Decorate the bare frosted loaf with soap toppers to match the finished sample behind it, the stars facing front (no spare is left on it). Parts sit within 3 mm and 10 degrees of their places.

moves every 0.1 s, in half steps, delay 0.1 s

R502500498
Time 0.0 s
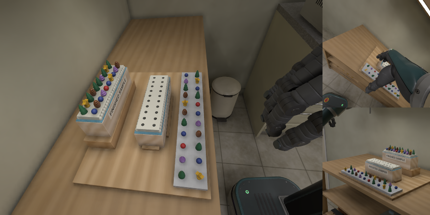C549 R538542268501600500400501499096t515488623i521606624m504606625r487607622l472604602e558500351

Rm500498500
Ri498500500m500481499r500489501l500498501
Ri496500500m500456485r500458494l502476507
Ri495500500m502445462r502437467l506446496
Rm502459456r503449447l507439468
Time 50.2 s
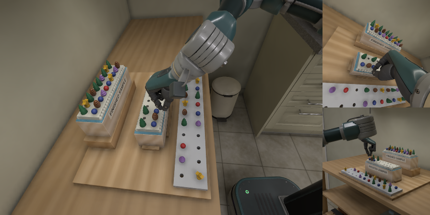C549 R488591327500600500411500545000t515541624i516553626m506543574r490540566l479539560e559535383

Rt501505498i501495498m500500497r500500497l501500497
Rr500500498l501500498
R508500489t500499500i499501500m500500499
R511502477500498500500t500491500i499509500m500500502r500500501l500500501
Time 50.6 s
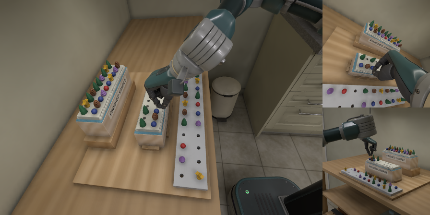C549 R488591326500600500411500545000t515541624i517553625m506543571r491540564l479539558e558535383

R518514460t500486500i499514500r500500502l500500502
R524526447500498500500t500487500i499513500m500500502
R530540433500498500500l500500501
R532546428500498500500
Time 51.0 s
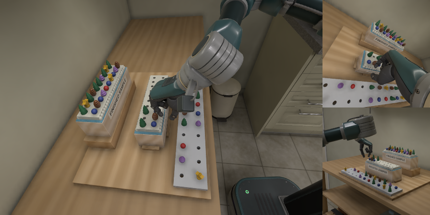C549 R492596316500600500410500543013t515527624i515566625m506544574r491540566l479539559e554536378

R533552426500496500500
R530552430
R526548441500498500500
R521542454500498500500
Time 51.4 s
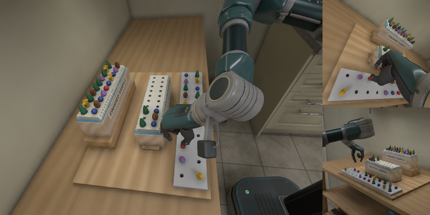C549 R498607302500600501409500541014t515526624i515567625m506544574r491540566l479539559e546540368

R514530472
R508520487
R505510495
R503504496500498500500
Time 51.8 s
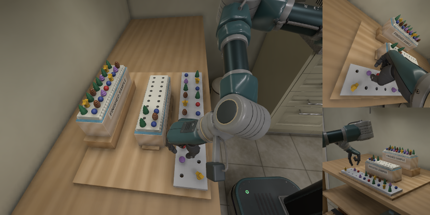C549 R500612298500600500409500541014t515526624i515567625m506544574r491540566l479539559e544542365

hold
hold
R502514500
R502528500
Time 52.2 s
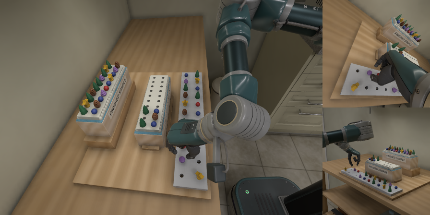C549 R500613298500600500408500540014t515526624i515567625m506544574r491540566l479539559e544543365

R502536498
R502532498
R502522498
R502510498t500502500i500497500
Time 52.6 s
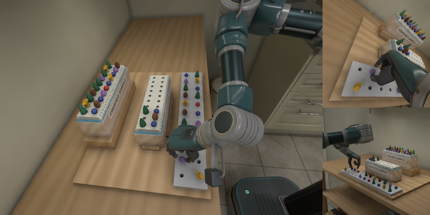C549 R500620298500600500408500540014t515526624i515567625m506544574r491540566l479539559e543547365

R502504498t500505500i500495500
R502502498i500495500
Rt500504500i500495500
Rt500504500i500495500
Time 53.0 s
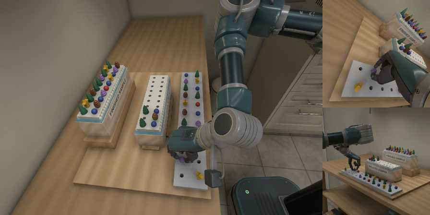C549 R500621298500600500408500540007t515531624i516562626m506543574r491540566l479539559e543547365

Ri501494500
Rt500504500i501494500
Rt500501500i500498499
Rt500505499i500495498m500500499l500500499
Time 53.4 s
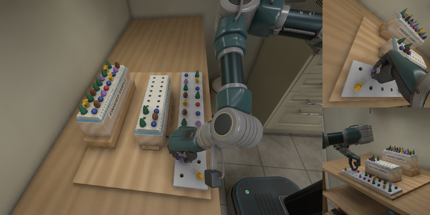C549 R500621298500600500408500540003t515532625i516558626m506543574r491540566l479539559e543547365

Rt501510497i501491496m500500497r499500497l500500498
Rt501512496i502489496l501500497
R502494498m500500497r500500497
R502488498t501512496m500500497r500500497l501501497
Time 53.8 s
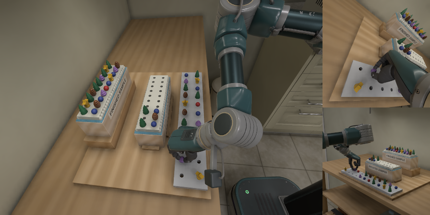C549 R500620298500600500408500540001t515534624i516557625m506544571r490540563l479539557e543547365

R502482498i502489497m500500497
R502478498t501511497m500500497r500500497l500500498e504482503
R499464504500502500500m500500497r500501497l500500498
R494450513
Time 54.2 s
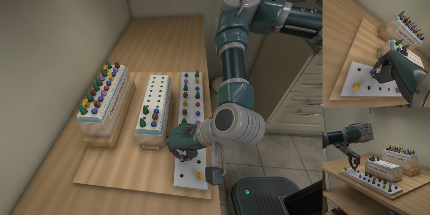C549 R500616299500600500409500540001t515534624i517557626m506544567r490540559l479539554e544543365

R485438534500504500500i501489496m500500497r500501497l500501498
R478432554
R472432567500504500500m500500497r500501498
R470438572m500501498l500501499
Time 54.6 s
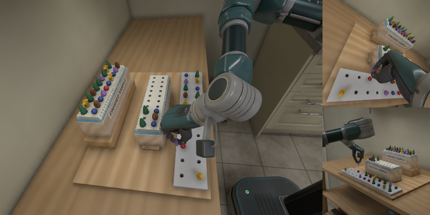C549 R495602309500600500410500543001t515534624i516557626m506544564r490541557l479540552e550538374

R467444576500502500500
R467452580500504500500m500501499r499502499l500501499
R466462582
R464476582502504502500
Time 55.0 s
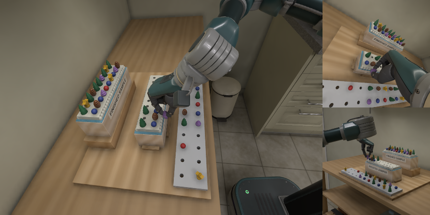C549 R488592326501600500410501545002t515534624i516557626m506545563r490543556l478542551e559536383

R470500567
R481520546500504500500
R491526521500502500500
R499520504e502500502
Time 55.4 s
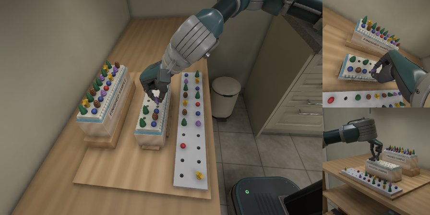C549 R483594337500600500411500546002t515534624i516557626m506545563r490543556l478542551e562539387

R503510496e500498500
hold
R502500498
hold
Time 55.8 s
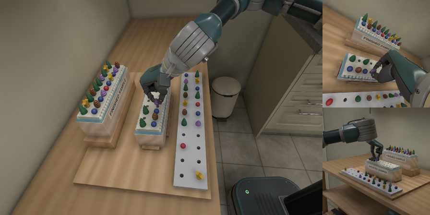C549 R483596337500600500411500546002t515534624i516557626m506545563r490543556l478542551e562538387

hold
R503500496503500505500
R505502497505500509500
R505508497503500508500
R502514498
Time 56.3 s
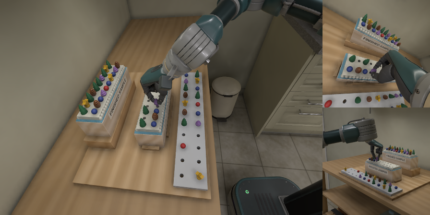C549 R483597337496600502411496546002t515534624i516557626m506545563r490543556l478542551e562539387

R502518498
R501516496
R503508496
hold
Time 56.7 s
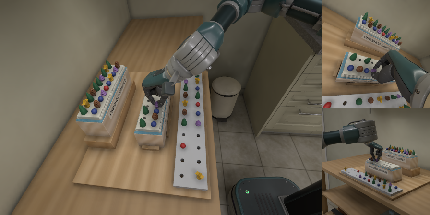C549 R483600337495600502412495546002t515534624i516557626m506545563r490543556l478542551e561540387

hold
Rt501506498i501495498
Rt499500500i500500501
R505498497t500499500i500501500
Rt500498500i500501500
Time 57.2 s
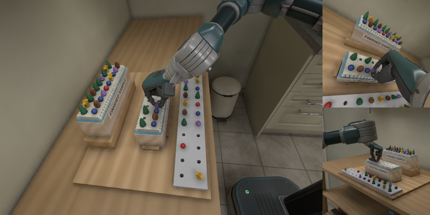C549 R483600337495600502412495546004t515533624i516558627m506545563r490543556l478542551e562540387

R502494498t501498500i500502499
R502484498t500497500i499503499
R512470502500500498500t500493500i499509499m500499504r500498504l500499503
R528464504t500495500i499508500r500499503
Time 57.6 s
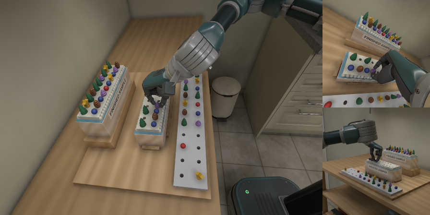C549 R483598337495600502411495546008t515530624i516560625m506545563r490543556l478542551e562539388

R555484514498500498500t500497500m500499508r500498507l501498506
R578514519498500498500m500500505r500500504
R583540524499500496500m500501504r500500504l500500503
R574556519m500500502r500500502l500500502
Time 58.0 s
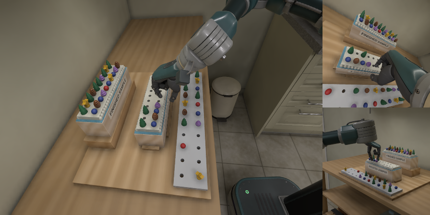C549 R498599341497600501411497546015t515526624i515568626m506544570r490542563l478539557e572541395

R555562514m500500502r500500502
R537558507499500496500m500500502e518518513
R520544503m500500502r500500501l501500501
R508528499r500499501
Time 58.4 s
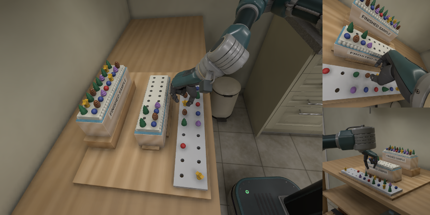C549 R506609343500600500411500546015t515526624i515568626m507544572r490542564l478539558e576545399

R504514499
Rm500500501r500499501
hold
hold
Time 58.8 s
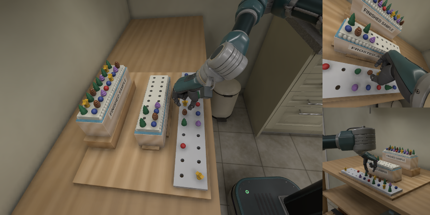C549 R507612343500600500411500546015t515526624i515568626m507544574r490540566l479539559e576546399

R502512498
R502526498
R502532498
R502528498
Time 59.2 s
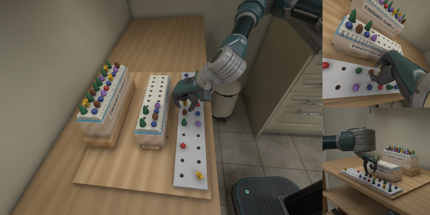C549 R507617344500600500411500546015t515526624i515568626m507544574r490540566l479539559e575548398

R502520498
R502510498t500503500i500497500
R502504498t500505500i500494500
R502502498t500505500
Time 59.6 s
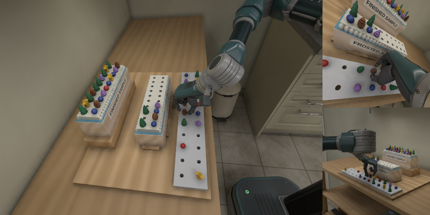C549 R507620344500600500411500546010t515529624i515564626m507544574r490540566l479539559e575549398

Rt500505500i501494500
Rt500504500i501494500
Rt500502499i501497499
Rt500506498i501493498m500500499r500500499l500500499
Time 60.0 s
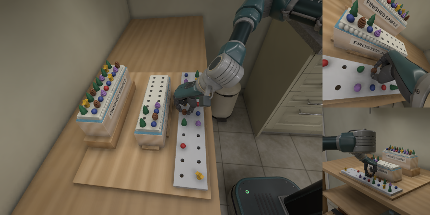C549 R507620344500600500411500546007t515531625i516561626m507544574r490540566l479539559e575549398

Rt501511496i501490496m500500497r500500497l500500497
Rt501512496i501489496
R500492498i502488496m500500497r500500497
R500486498m500500497r500500497l501501498
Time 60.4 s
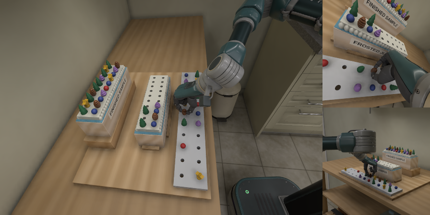C549 R507620344500600500411500546005t515532624i516560625m507544571r490540563l478539556e575549398

R502482498m500500497l501501498
R503480496m500500497r500500497l501501498
R498466498500502500500
R492448497m500500497r500501497l500500498
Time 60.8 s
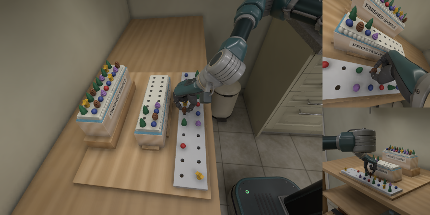C549 R507615344500600500412500547005t515532624i516560625m507544568r490540560l479541554e576547399

R478430495500504500500
R463422491t502511497m500500497r500501498l500500498e482464483
R447422487502502500500
R439426487502502500500m500501497r500501499l500501499
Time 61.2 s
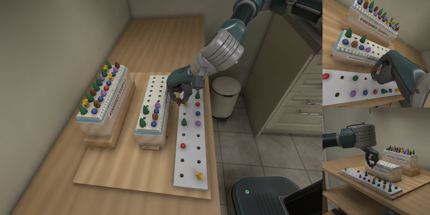C549 R499600342500600500413500549005t515532624i516560625m507544565r490541557l479541552e572541395

R433432487500504500500
R427442486
R421462485500504502500r499501499
R419486485
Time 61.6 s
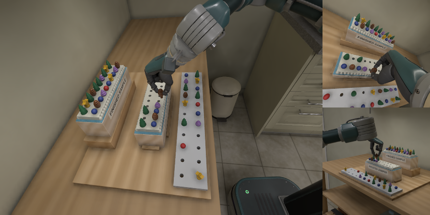C549 R483588340500600500414500551006t515532624i516560625m507545562r490542556l478541551e563536387

R441518488502504500500
R469538492
R492538497500502502500
R502524500
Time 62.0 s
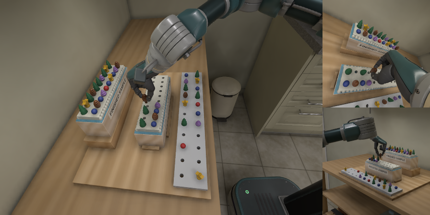C549 R474594338501600500415500552006t515532624i516560625m507545562r489543556l478542551e557538382

hold
R502502498
hold
hold
R505502497504500503500
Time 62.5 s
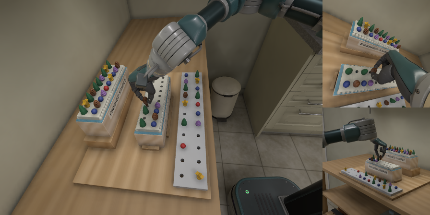C549 R474595338500600500415500553006t515532624i516560625m507545562r489543556l478542551e557538382

R505506497507500505500
R505512497505500505500
R503516496
R502516498
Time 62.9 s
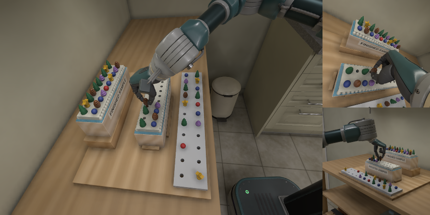C549 R474598338497600503415496552006t515532624i516560625m507545562r489543556l478542551e556539382

R502514498
R502508498
hold
hold
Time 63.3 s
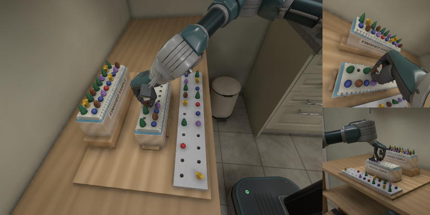C549 R474600338497600503415496552006t515532624i516560625m507545562r489543556l478542551e556540382

Rt501506499i500494499
R505500497t499500500i500499500
Rt500499500i500501500
R502498498t500498500i500501500
R502494498t501498500i500502500
